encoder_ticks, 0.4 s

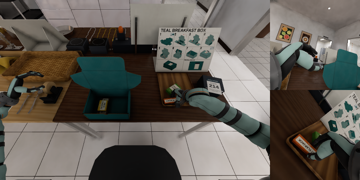R joints 23 58 -34 121 50 -78 70, 449 -247 809, 0 0 -100, 99 13 0, 32, tips 13 17 105, 18 62 105, 3 62 105. L joints -3 38 34 99 150 -69 -1, 418 414 1018, 36 -91 -20, -81 -20 -56, 37, tips 13 -14 104, 18 -64 105, 4 -64 105. Torso joints 237. Base. Head 0 47. Camera 138 1 1351, 57 0 -82, 0 -100 0
2307,2705,1662,3423,2618,1164,2846,32,13,17,105,18,62,105,3,62,105,2016,2479,2435,3172,3750,1263,2036,37,13,-14,104,18,-64,105,4,-64,105,237,0,0,2048,2048,2587

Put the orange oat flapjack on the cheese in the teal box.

2302,2695,1656,3410,2601,1179,2838,33,13,16,105,18,62,106,3,62,105,2017,2479,2434,3171,3749,1263,2036,37,13,-14,104,18,-64,105,4,-64,105,237,0,0,2048,2048,2587
